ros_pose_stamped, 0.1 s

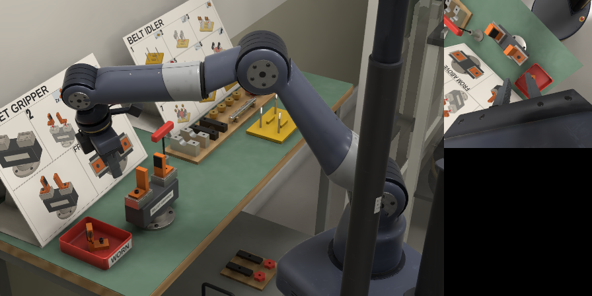R 414 414 1093, 13 -27 -95, -99 5 -15, 32. Base. Camera -770 936 1934, 70 -47 -53, -56 -83 1
pose: {position: {x: 0.4138, y: 0.4137, z: 1.0934}, orientation: {x: 0.675, y: -0.722, z: 0.143, w: 0.045}}
gripper: {position: 0.0320}
base: {forward: 0.0000, left: 0.0000, turn_left: 0.000}

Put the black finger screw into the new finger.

pose: {position: {x: 0.4075, y: 0.4456, z: 1.0717}, orientation: {x: 0.611, y: -0.791, z: 0.038, w: 0.009}}
base: {forward: 0.0000, left: -0.0001, turn_left: 0.000}
